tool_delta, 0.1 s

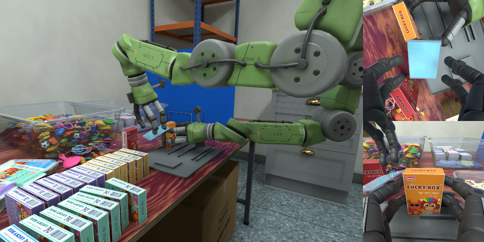R -40 208 799, -86 14 48, 48 -2 87, 59, tips 18 -37 147, 18 38 147, -18 38 147, -18 -38 147. L -95 167 728, 25 95 21, 58 3 -81, 67, tips 18 42 144, 18 -42 143, -18 -42 143, -18 41 144. Base. Camera 269, 0 20 98, 100 -1 0

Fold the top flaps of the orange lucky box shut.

R500500500500500500485t500502500i500496499m500498500r500503500 L499500505501502500499t500498498i500502498m500501498r500498498 B500500500
